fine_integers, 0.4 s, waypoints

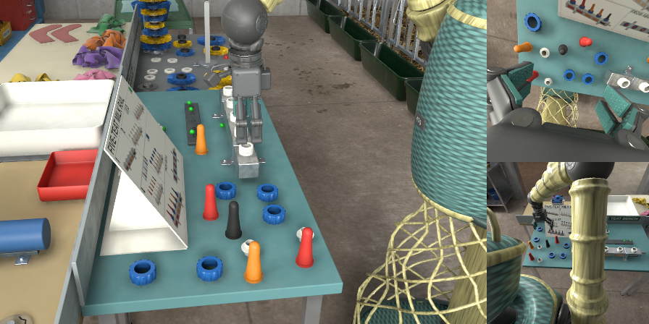R 617 125 266, -4 -5 -100, 6 -100 4, 112. Base. Camera 639 1053 717, -1 -87 -50, -100 1 2
61718,12489,26602,30936,960,-668,11197,0,0,0

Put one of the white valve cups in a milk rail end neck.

60571,21442,18241,31347,2138,-44,11200,1,0,0
